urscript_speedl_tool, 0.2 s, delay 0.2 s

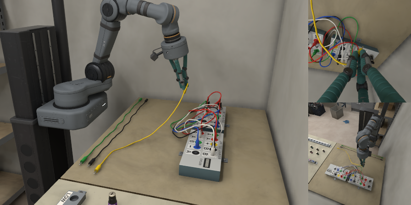R 126 345 1087, 26 96 11, -75 13 65, 8. Base. Camera 1340, 0 36 93, 100 -1 0

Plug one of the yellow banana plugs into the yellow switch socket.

speedl(in_tool([0.088, -0.158, 0.049, 0.56, 0.19, -0.72]), a=5)
rq_move(255)
set_base([0.000, 0.000, 0.00])
